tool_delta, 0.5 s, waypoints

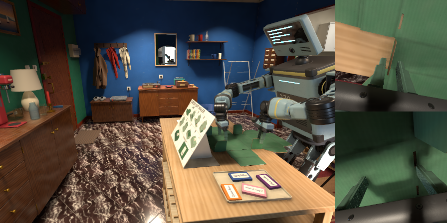R 378 515 1170, 16 99 2, -11 0 99, 96. L 547 472 1004, -13 99 -2, -12 0 99, 21. Base. Camera 1351, 0 28 96, 100 1 0

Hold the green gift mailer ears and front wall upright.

R502500517501499500499 L502500501500500500492 B500500500
